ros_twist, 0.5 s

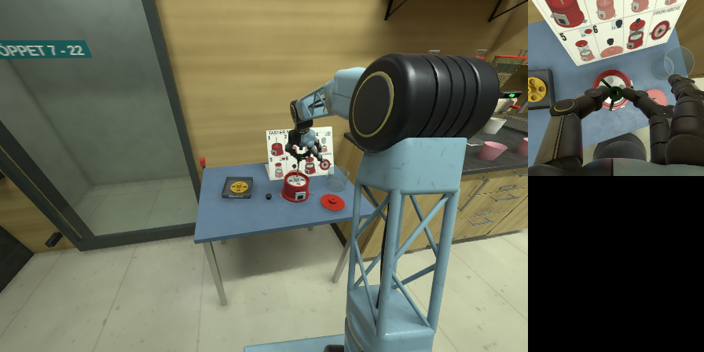R 821 -58 253, 42 -16 -89, -25 -97 5, 19, tips 0 -23 176, 30 95 176, 0 20 178, -30 106 172. Base. Head -6 35. Camera 28 195 702, 81 -8 -58, -10 -100 0

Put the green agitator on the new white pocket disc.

twist: {linear: {x: 0.000, y: -0.001, z: -0.024}, angular: {x: 0.00, y: 0.00, z: 0.00}}
gripper: {position: 0.005}
thumb: {thumb_x: 0.000, thumb_y: 0.000, thumb_z: 0.000}
index: {index_x: 0.000, index_y: 0.000, index_z: 0.000}
middle: {middle_x: 0.000, middle_y: 0.000, middle_z: 0.000}
ring: {ring_x: 0.000, ring_y: 0.000, ring_z: 0.000}
cmd_vel: {linear: {x: 0.000, y: 0.000}, angular: {z: 0.000}}
head: {pan: 0.00, tilt: 0.00}
